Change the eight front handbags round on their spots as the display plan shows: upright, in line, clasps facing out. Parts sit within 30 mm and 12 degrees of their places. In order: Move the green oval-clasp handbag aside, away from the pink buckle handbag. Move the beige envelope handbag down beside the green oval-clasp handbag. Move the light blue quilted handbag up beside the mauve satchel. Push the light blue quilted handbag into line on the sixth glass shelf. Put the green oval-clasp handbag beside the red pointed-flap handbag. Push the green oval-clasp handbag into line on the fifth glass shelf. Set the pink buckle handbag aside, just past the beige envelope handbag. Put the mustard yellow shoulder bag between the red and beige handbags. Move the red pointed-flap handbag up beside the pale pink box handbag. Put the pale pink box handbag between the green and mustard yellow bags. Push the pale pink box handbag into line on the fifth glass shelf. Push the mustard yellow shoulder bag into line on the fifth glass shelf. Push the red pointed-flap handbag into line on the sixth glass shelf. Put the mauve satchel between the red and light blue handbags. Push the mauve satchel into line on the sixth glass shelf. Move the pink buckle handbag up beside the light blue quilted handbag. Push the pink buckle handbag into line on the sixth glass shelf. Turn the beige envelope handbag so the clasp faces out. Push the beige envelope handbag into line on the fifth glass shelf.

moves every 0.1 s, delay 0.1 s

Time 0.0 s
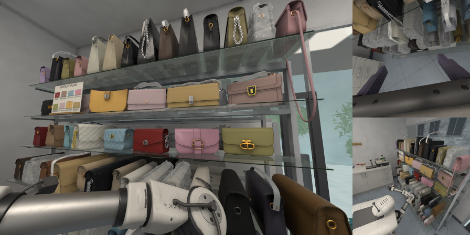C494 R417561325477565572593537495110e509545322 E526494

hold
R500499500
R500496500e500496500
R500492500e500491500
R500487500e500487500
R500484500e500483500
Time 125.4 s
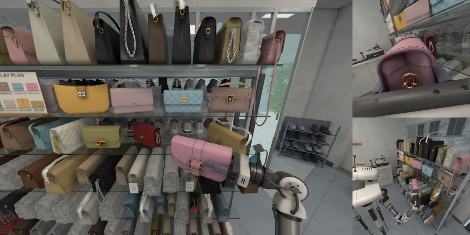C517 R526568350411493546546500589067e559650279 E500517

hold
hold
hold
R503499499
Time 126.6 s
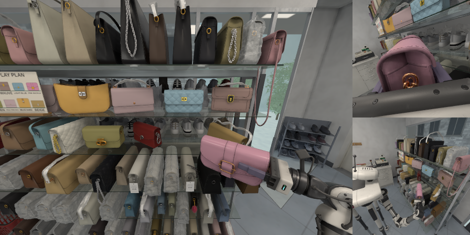C517 R561568347420493559559500580067e568643271 E500517

R554499494501507501500
R554499494500507501500
R554498494500508500500
R554499494500508500500
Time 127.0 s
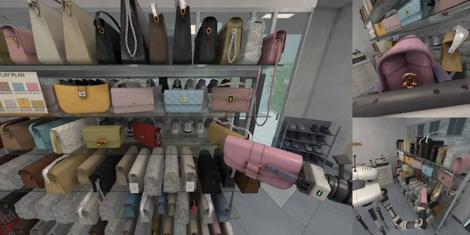C517 R584568344426493567568500574067e574635268 E500517

R554499495501508501500
R554499498501508501500
R550498509501510500500
R542498523500512500500
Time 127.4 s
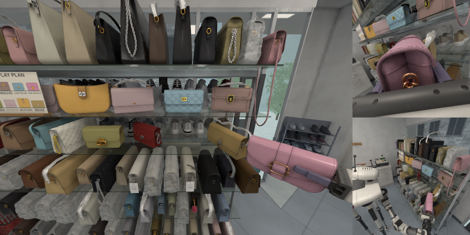C517 R604568343434493574575500567067e578628266 E500517

R528499536500513501500
R516499544500513501500
R509499547501512500500
R506499547501511500500
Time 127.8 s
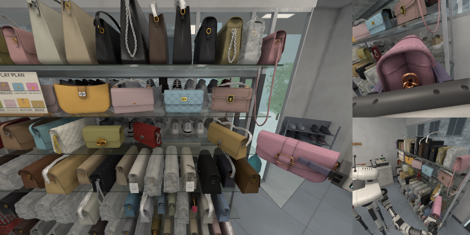C517 R618568358450493586586500550067e580621271 E500517

R502500545501509501500
R497499542500507501500
R491499539500504500500
R487499537
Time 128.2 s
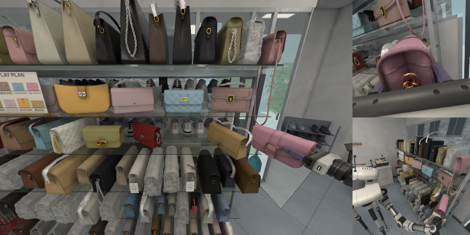C517 R619568376461493592592501539067e578620278 E500517

R485499535
R485499534
R485500534
R486500534
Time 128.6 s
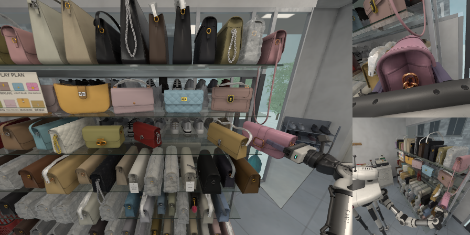C517 R613568391461493592592500539067e576617286 E500517

R487500533
R486500532
R487501532
R488503529
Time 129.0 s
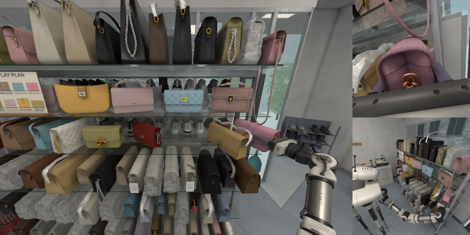C517 R607569405461493592592501539067e573614293 E500517

R492508518
R497514507
R500517500
R500516499
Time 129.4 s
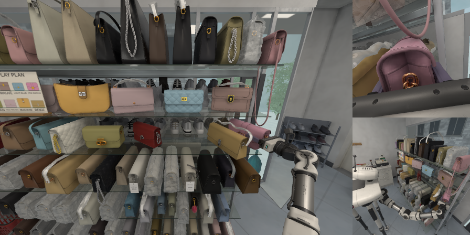C517 R605574411461493592592501539067e571615296 E500517

R500509499
hold
R499499500501500500500
hold
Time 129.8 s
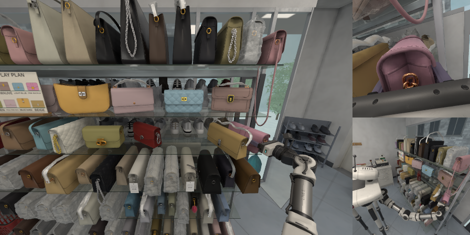C517 R605577411461493592592501539067e571617295 E500517

R500499500500500500528
R500499499500500500500
hold
hold
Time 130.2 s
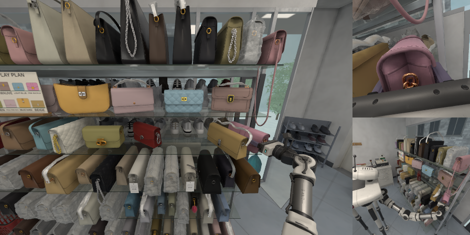C517 R605577411461493592592500539068e571617295 E500517

hold
hold
R501501498
R506501485e501507494
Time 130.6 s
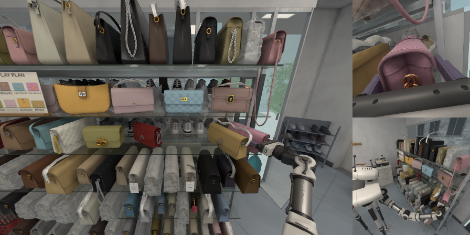C517 R605577411461493592592500539095e571617295 E500517

R512501471
R516501463
R516500462500500500515
R515501462
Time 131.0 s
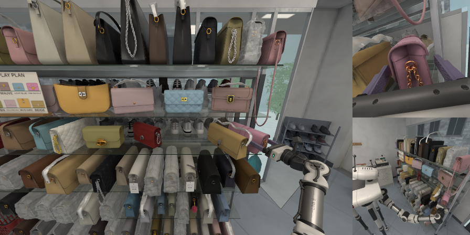C517 R610578399461493592592500539095e573622288 E500517

R515502462499500500500
R517503459498499499500
R518504457497499498500
R518505456496500498500
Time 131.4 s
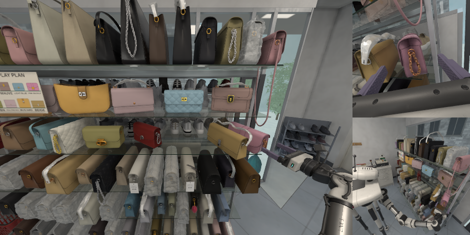C517 R617579383461495592592500539110e576625278 E500517

R516505459496500499500
R510503474
R504501490
hold
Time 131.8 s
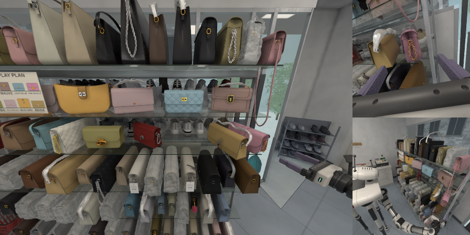C517 R622580369461499592592500539110e578625272 E500517

R500500501
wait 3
R500500501
hold
hold
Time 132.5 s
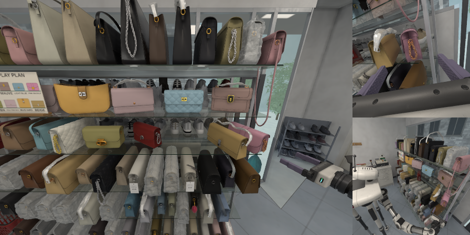C517 R622580369461499592592500539110e578625272 E500517

hold
B500501500
B500504500
R500500500 B500508500
B500513500
B500517499
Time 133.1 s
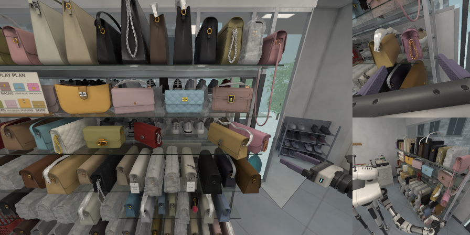C517 R622581369461499592592500539110e578625272 E500517

B500521499
B500524499
B500528500
B500531499
